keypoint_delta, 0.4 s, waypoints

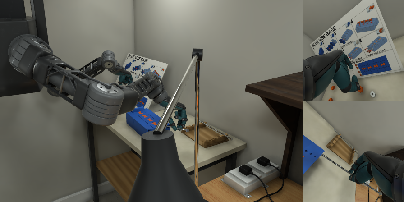R 105 495 1034, 12 95 -28, 94 -3 33, 1, tips 15 39 124, 23 55 125, 6 54 125, -10 43 56. L -145 475 1508, 5 100 7, -55 9 -83, 14, tips 18 -27 106, 17 -68 107, 6 -43 75, -10 -40 66. Base. Camera 595, 0 34 94, 100 0 0

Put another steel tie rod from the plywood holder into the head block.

R514511488496506525487507524t501510496i499494498m500496499r500499501 L500500500498500496503500504t500500500i500500500m500500500r500500500 B500500500
